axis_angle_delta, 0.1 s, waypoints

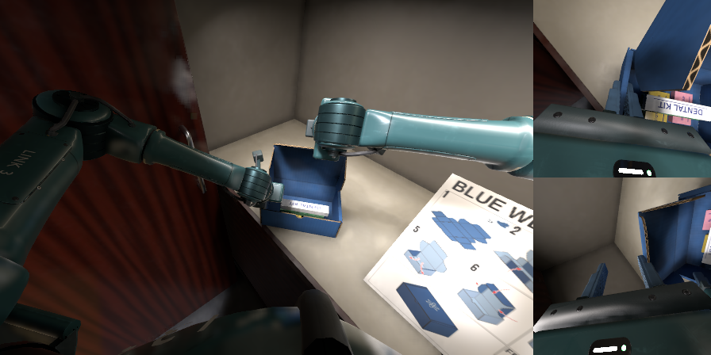R 569 -33 267, 84 -1 -54, -54 1 -84, 54. L 537 102 57, 62 -1 -79, -1 -100 1, 9. Base. Head 12 42. Camera 110 17 524, 72 15 -67, 20 -98 0

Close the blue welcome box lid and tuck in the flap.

right position: 0.3 0.0 -3.0; rotation: 0.02 1.00 -0.01 15.0; gripper: 5.5
left position: -0.1 0.1 0.0; rotation: -0.16 0.94 -0.30 0.2; gripper: 0.0
base: 0.0 0.0 0.0
